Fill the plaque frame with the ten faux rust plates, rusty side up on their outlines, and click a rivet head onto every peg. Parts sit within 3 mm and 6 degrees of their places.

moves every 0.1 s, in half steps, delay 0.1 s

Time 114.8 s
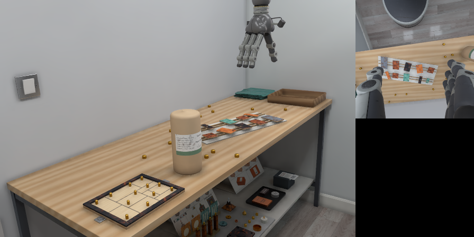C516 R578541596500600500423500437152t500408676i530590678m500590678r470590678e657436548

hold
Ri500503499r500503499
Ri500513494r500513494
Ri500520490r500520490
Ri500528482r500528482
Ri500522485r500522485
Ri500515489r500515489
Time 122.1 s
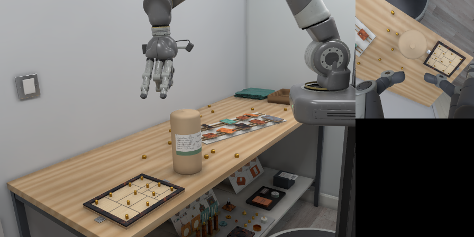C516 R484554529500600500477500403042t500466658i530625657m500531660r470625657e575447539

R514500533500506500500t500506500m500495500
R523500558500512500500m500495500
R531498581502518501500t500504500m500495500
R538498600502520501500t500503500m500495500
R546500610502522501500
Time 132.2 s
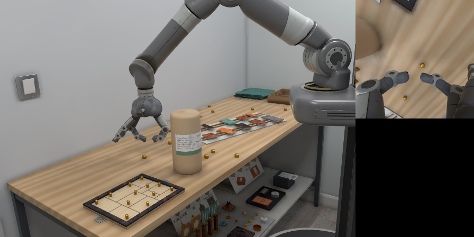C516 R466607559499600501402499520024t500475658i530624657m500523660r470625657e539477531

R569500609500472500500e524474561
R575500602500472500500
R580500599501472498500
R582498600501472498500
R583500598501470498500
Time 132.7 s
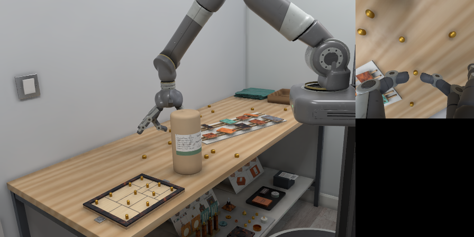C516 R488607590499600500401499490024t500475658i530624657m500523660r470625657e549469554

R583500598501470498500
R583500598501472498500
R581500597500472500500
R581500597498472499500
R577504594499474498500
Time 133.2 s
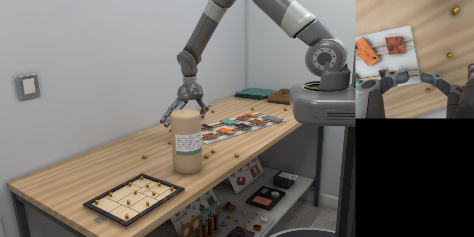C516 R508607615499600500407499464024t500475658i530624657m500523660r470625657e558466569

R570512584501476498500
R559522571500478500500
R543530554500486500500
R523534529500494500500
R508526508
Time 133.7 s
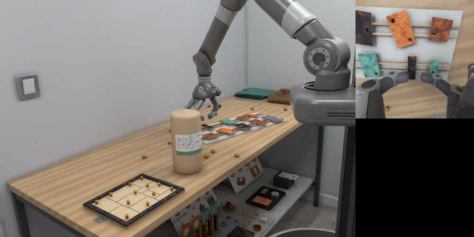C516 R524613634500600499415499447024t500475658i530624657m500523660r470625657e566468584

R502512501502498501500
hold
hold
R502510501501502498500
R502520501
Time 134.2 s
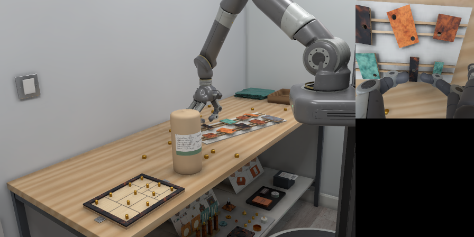C516 R525616635500600500416500446024t500475658i530624657m500523660r470625657e566470586

R502524501502502499500
R502522501
R500514500500500500500
R499506502
R500502500
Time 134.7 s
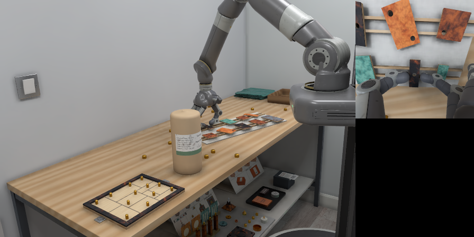C516 R525621635501600501415501447024t500475658i530624657m500523660r470625657e563474588

hold
Rt500504500m500496500
Rt500505500m500495500
R500502500m500495500
Rt500504500m500495500
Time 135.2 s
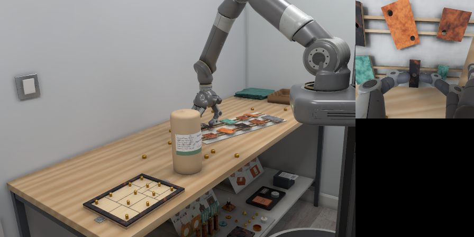C516 R525621635501600501415501447018t500478658i530624657m500519660r470625657e563474588

Rt500499500m500499499
Ri500497503m500498499r500496503
Ri500496504r500494505
Rt500501499i500495504m500498499r500494505
Rt500502499i500494505r500495504
Ri500495504
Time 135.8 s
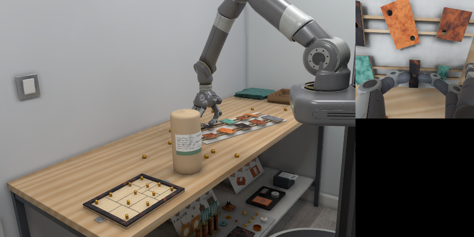C516 R525621635501600501415501447017t500478658i530621660m500518660r470620661e563474588

Rr500497502
hold
R500498500i500498501r500498501
R500496500r500499501
R500496500r500499501
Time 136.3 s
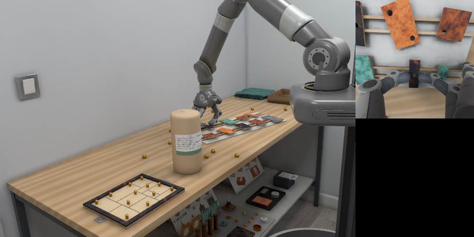C516 R525621635501600501415501447017t500478658i530615665m500518660r470615664e563474588

R500496500i500499501
R500490500
R500482500e499490487
R497470495
R489460487500504500500
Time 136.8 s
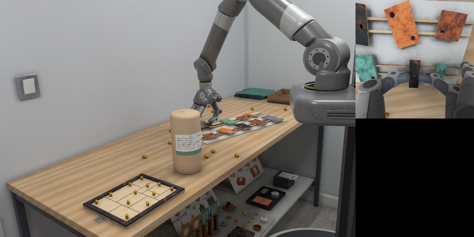C516 R525618635501600501415501447017t500478658i530614666m500518660r470614665e564472587

R470454465500512500500
R449454438500518500500
R428468415500524500500
R419486403501528498500
R416496400501528498500
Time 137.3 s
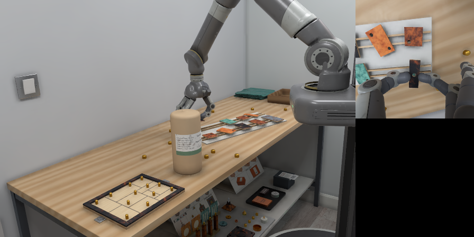C516 R512607619500600501408500462017t500478658i530614666m500518660r470614665e561466574

R416500400500528500500
R418500400499528502500
R418500400499528502500
R416500400500530500500
R416500400499530502500
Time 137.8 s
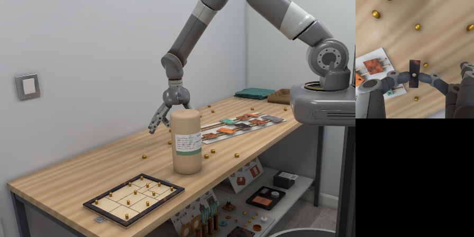C516 R489607592501600501401501488017t500478658i530614666m500518660r470614665e550468556

R418500398499528502500
R423498397499528502500e466528430
R426500392499530502500
R434500388499530502500
R445500385499530502500
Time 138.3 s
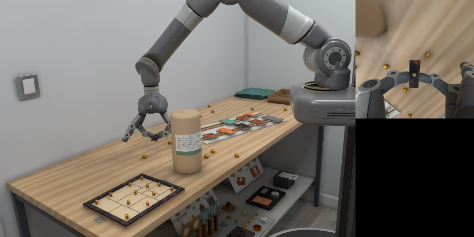C516 R468607562500600500402500517017t500478658i530614666m500518660r470614665e540476537

R457500378499530502500
R473500374500528500500
R488500372500528500500
R505498373499526502500
R519500374499526502500
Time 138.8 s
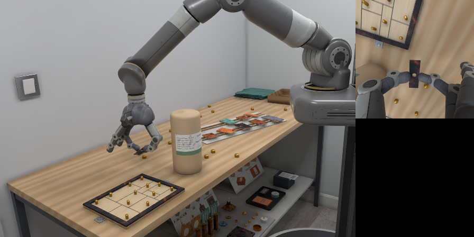C516 R459607528500600500410500544017t500478658i530614666m500518660r470614665e538481517

R523504380499524502500
R525512389500522500500
R522528408498518499500
R516540430498512499500
R509542459498508499500e498528468
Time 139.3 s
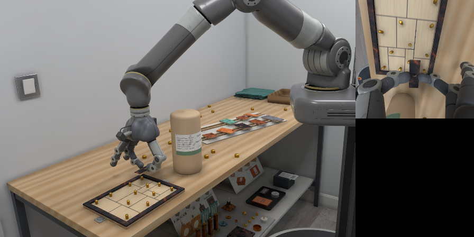C516 R466613497500600500422500562017t500478658i530614666m500518660r470614665e544483498

R505536483500504500500e495524480
R501522496
hold
hold
hold
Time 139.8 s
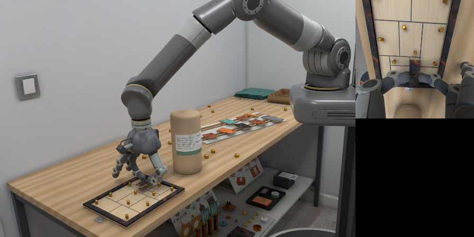C516 R466618494500600500423500564017t500478658i530614666m500518660r470614665e543487495

hold
hold
hold
R499500502
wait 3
R502504501
R502510501498500501500
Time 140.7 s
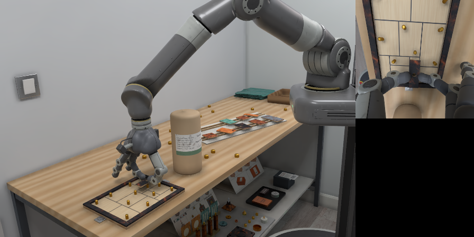C516 R466618495500600500423500564017t500478658i530614666m500518660r470614665e543487495

R500512500
R500512500
R501514498
R500512500
R499508502
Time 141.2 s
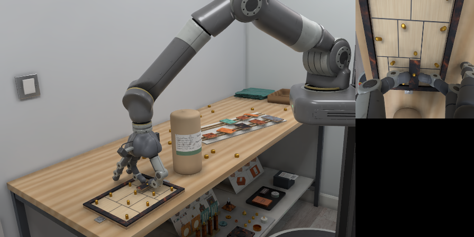C516 R466621494500600499423500564017t500478658i530614666m500518660r470614665e542488496

hold
hold
hold
R500498500t500501499m500499500
R500496500t500501500m500499500
Rt500498500m500502500
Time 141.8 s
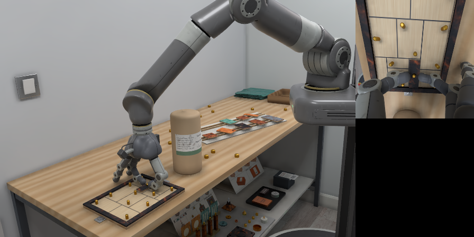C516 R466622495500600499423500564017t500478658i530614666m500518660r470614665e542489496

Rt500497500m500503500
Ri500501500m500504500r500501500
Ri500506496r500505496
Ri500507494r500507494
R500494500i500507494
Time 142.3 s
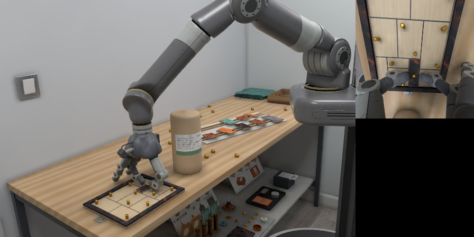C516 R466622495499600499423500564023t500475658i530616664m500522660r470617664e542489496

R500488500r500505496
R502480501r500506495
R502476501i500505496r500505496
R500482500t500501500i500505496r500505496
Rr500505496
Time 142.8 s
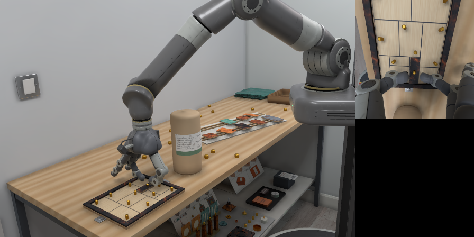C516 R466618495499600499423500564024t500475658i530621660m500522660r470620661e543486496

hold
hold
R501484502t500496500m500504500
R500464508t500487501m500513500
R502440523500502500500
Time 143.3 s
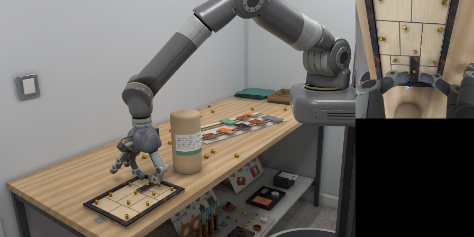C516 R466616495500600499423500564024t500475658i530623658m500523660r470624657e544485496

R503422540500504500500
R503412563500506500500
R505408578501506498500
R506410589501508498500
R507414593501508498500
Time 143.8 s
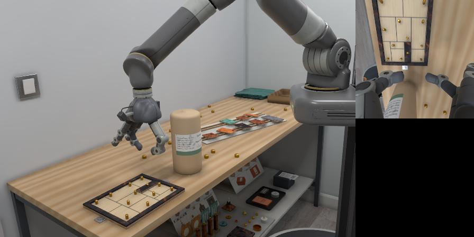C516 R467595508499600499426500567049t500463658i530623658m500535660r470625657e550472504

R507416593501508498500
R507418593501508498500
R512420597501508498500
R518426600501508498500
R525436603501506498500e522476533
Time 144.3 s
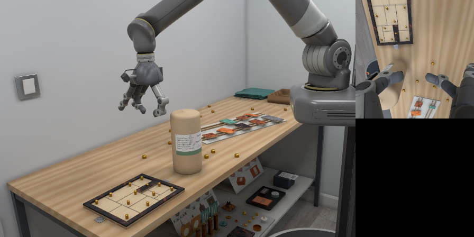C516 R470572534499600499431500572049t500463659i530623658m500535660r470625657e558460516

R530444606502506499500
R542458609502508499500
R552470610501508498500
R559486608501506498500
R564498605500504500500
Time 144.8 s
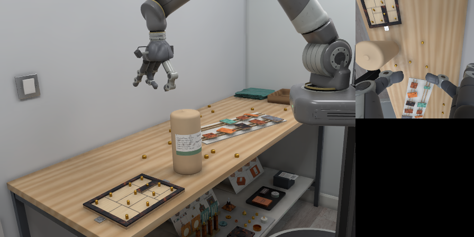C516 R480558564500600499436500577049t500463659i530623658m500535660r470625657e565454527

R571512601500504500500
R577524596501504498500
R578536591501504498500
R578542584
R583546583502504501500
